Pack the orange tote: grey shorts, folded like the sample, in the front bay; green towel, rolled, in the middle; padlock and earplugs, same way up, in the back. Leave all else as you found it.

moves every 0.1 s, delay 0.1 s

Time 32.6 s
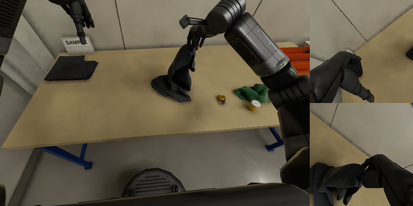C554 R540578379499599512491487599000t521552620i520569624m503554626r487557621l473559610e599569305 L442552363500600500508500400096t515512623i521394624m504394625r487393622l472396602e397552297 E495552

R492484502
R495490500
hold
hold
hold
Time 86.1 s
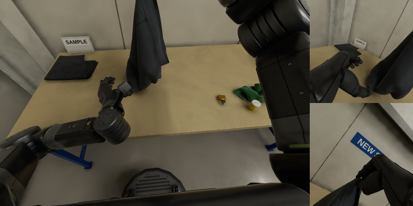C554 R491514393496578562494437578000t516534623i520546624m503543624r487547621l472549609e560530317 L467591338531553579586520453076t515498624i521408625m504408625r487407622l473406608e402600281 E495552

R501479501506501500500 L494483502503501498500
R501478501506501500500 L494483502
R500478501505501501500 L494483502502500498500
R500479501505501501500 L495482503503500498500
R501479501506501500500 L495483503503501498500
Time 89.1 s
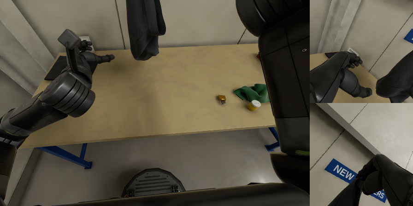C554 R490474400500550587499413550000t515534623i520546624m503543623r487547621l472549609e549514311 L455560345539535585587516453076t515498624i521408625m504408625r487407622l473406608e392586282 E495552

hold
hold
L501499499
hold
hold
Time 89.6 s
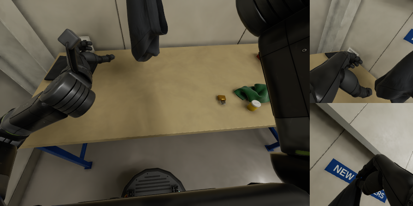C554 R490474400500550587499413550000t515534623i520546624m503543623r487547621l472549609e549514312 L455559345539535585587516453076t515498624i521408625m504408625r487407622l473406608e392586282 E495552

hold
hold
hold
hold
hold
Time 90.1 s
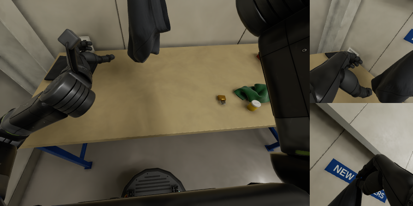C554 R490474400500550587499413550000t515534623i520546624m503543623r487547621l472549609e549514312 L455559345539535585587516453076t515498624i521408625m504408625r487407622l473406608e392586282 E495552

hold
hold
hold
hold
hold
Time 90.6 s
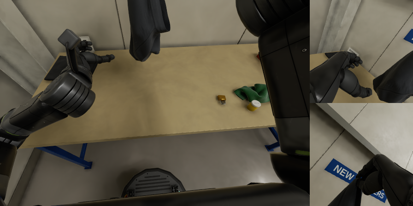C554 R490474400500550587499413550000t515534623i520546624m503543623r487547621l472549609e549514311 L455559345539535585587516453076t515498624i521408625m504408625r487407622l473406608e392586282 E495552

hold
hold
hold
hold
hold
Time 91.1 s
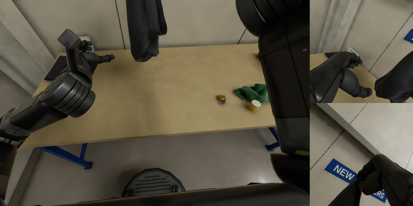C554 R490474400500550587499413550000t515534623i520546624m503543623r487547621l472549609e549514312 L455559345539535585587516453076t515498624i521408625m504408625r487407622l473406608e392586282 E495552

hold
hold
hold
hold
hold
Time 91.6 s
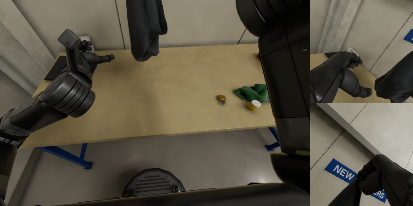C554 R490474400500550587499413550000t515534623i520546624m503543623r487547621l472549609e549514311 L455559345539535585587516453076t515498624i521408625m504408625r487407622l473406608e392586282 E495552

hold
hold
hold
hold
hold
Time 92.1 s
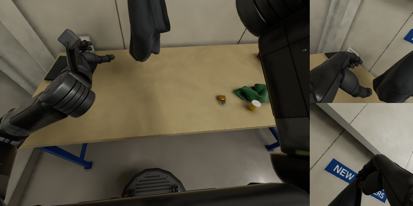C554 R490474400500550587499413550000t515534623i520546624m503543623r487547621l472549609e549514311 L455559345539535585587516453076t515498624i521408625m504408625r487407622l473406608e392586282 E495552

hold
hold
hold
hold
hold
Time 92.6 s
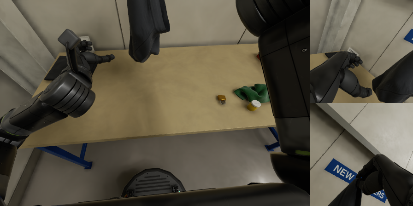C554 R490474400500550587499413550000t515534623i520546624m503543623r487547621l472549609e549514312 L455559345539535585587516453076t515498624i521408625m504408625r487407622l473406608e392586282 E495552

hold
hold
hold
hold
hold
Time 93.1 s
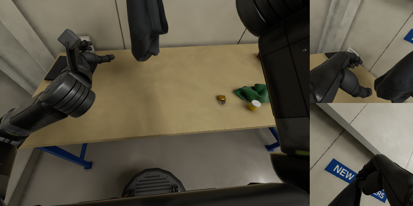C554 R490474400500550587499413550000t515534623i520546624m503543623r487547621l472549609e549514311 L455559345539535585587516453076t515498624i521408625m504408625r487407622l473406608e392586282 E495552

hold
hold
hold
hold
hold
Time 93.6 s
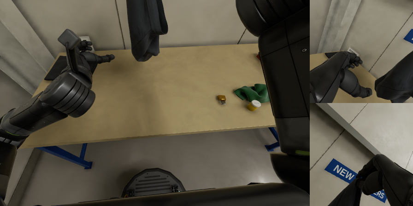C554 R490474400500550587499413550000t515534623i520546624m503543623r487547621l472549609e549514311 L455559345539535585587516453076t515498624i521408625m504408625r487407622l473406608e392586282 E495552

hold
hold
hold
hold
hold
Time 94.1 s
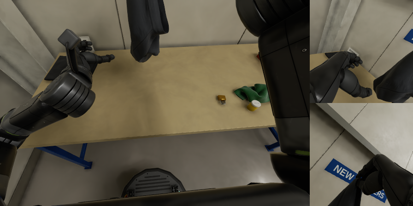C554 R490474400500550587499413550000t515534623i520546624m503543623r487547621l472549609e549514312 L455559345539535585587516453076t515498624i521408625m504408625r487407622l473406608e392586282 E495552

hold
hold
hold
hold
hold
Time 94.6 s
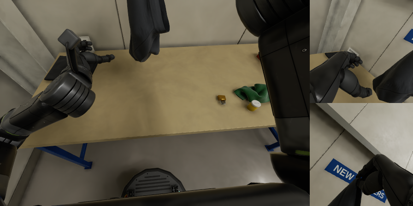C554 R490474400500550587499413550000t515534623i520546624m503543623r487547621l472549609e549514311 L455559345539535585587516453076t515498624i521408625m504408625r487407622l473406608e392586282 E495552

hold
hold
hold
hold
hold
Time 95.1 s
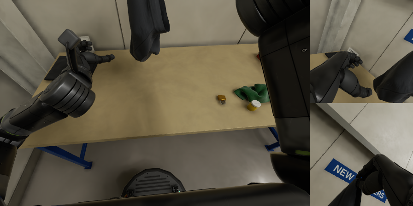C554 R490474400500550587499413550000t515534623i520546624m503543623r487547621l472549609e549514311 L455559345539535585587516453076t515498624i521408625m504408625r487407622l473406608e392586282 E495552

hold
hold
hold
hold
hold
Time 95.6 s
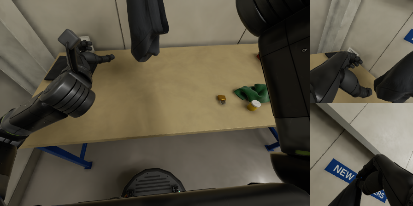C554 R490474400500550587499413550000t515534623i520546624m503543623r487547621l472549609e549514311 L455559345539535585587516453076t515498624i521408625m504408625r487407622l473406608e392586282 E495552

hold
hold
hold
hold
hold
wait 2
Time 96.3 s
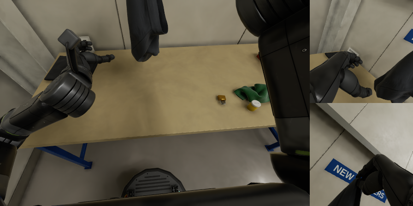C554 R490474400500550587499413550000t515534623i520546624m503543623r487547621l472549609e549514311 L455559345539535585587516453076t515498624i521408625m504408625r487407622l473406608e392586282 E495552

hold
hold
hold
hold
hold
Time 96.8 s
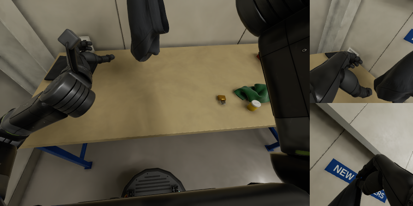C554 R490474400500550587499413550000t515534623i520546624m503543623r487547621l472549609e549514311 L455559345539535585587516453076t515498624i521408625m504408625r487407622l473406608e392586282 E495552

hold
hold
hold
hold
hold
R502498499500501501500 L504499499501500499500t500504500i500496500m500496500r500496500l500496499
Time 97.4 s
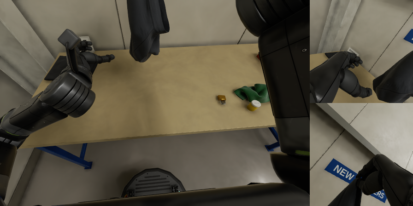C554 R490474400500550587499413550000t515534623i520546624m503543623r487547621l472549609e549514311 L455559345539535585587516453076t515498624i521408625m504408625r487407622l473406608e392586282 E495552

R502499498500502501500 L507500499t500507500i500493500m500493500r500493500l500494497
R503499498499503501500 L510500499501499499500
R504500498499504502500 L512500499501499499500
R505500498499505502500 L514500500502498499500
R505500498499506502500 L516502500502498499500
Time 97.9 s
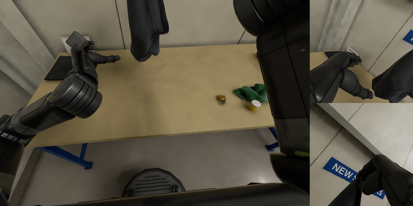C554 R491475400503551586504414551000t515534623i520546624m503543623r487547621l472549609e548514311 L459560345539533586588516454090t515505624i521401625m504401625r487401622l473404606e395588284 E495552

R505500498499506502500 L515502500502498498500
R505500497500506502500 L515501500
R505500497500505502500 L515501500502499499500e514502509
R504500498499505502500 L516501499502499499500e514501509
R504500498499505502500 L516502499502498498500e515502508
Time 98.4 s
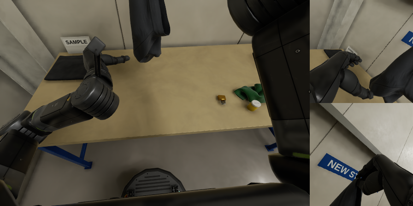C554 R493476399509552585511415551000t515534623i520546624m503543623r487547621l472549609e545513311 L466561346537529588589515457090t515505624i521401625m504401625r487400622l473404606e403590289 E495552

R504500498499506502500e493493495 L516501500e517504507
R505500498499506502500e494492495 L516501500502499499500e518507506
R505500498499506502500e493493495 L515501499502499499500e519510504
R504500498499505502500e493495495 L515502499502498498500e520511503
R504500497499505502500e493495495 L515502500e520511503
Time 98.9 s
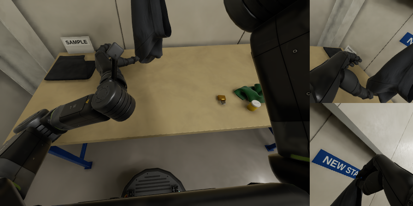C554 R495477399516554583519416551000t515534622i520546624m503543624r487547621l472549609e541511309 L473562346536525590591514460090t515505624i521401625m504401625r487400622l473404606e412593292 E495552

R505500498499506502500e492495495 L515501500502499498500e520511502
R504500498499506503500e491495495 L515501500502498498500e520511500
R504500498499506503500e491495495 L516501499e520510500
R504501498499505502500e491497495 L516502499502499499500e520509500
R504501498499505502500e490497495 L515502500502499499500
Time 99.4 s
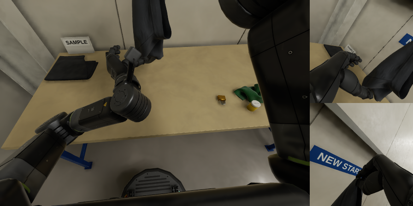C554 R497478399521557580528418550000t515534622i520546624m503543624r487547621l472549609e537508306 L481563347534522592592512463090t515505624i521401625m504401625r487400622l473404606e422598293 E495552

R504500498499506502500e488497494 L515501500502498498500
R504499497499506502500e488498495 L515500499502498498500e517504501
R504500497499505502500 L515502499e519509498
R504500498499505502500 L515502500502499499500e519510497
R505500499499506502500 L515501500502499498500e519509497
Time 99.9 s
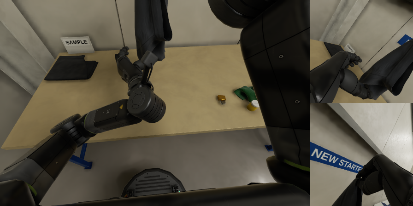C554 R499479399527559576535420549000t515534622i520546624m503543624r487547621l472549609e532507304 L488564347532518593593511466090t515505624i521401625m504401625r487400622l473404606e431601293 E495552

R504500498499506502500 L515501499502498498500e519507496
R504500498500505502500 L514501499e519507495
R504499498500505502500 L514501499502499499500e518507495
R504501498499505501500 L513501500502499499500e516508495
R502500497499504501500 L510501500501499499500e514507494
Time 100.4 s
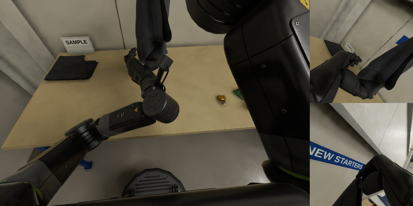C554 R501480399532561573542422547000t515534622i520546624m503543624r487547621l472549609e524508301 L495565347530515594595509469090t515505624i521401625m504401625r487400622l473404606e441605291 E495552

L507500499501499499500e511506494
Le506504496
R502499498
hold
hold
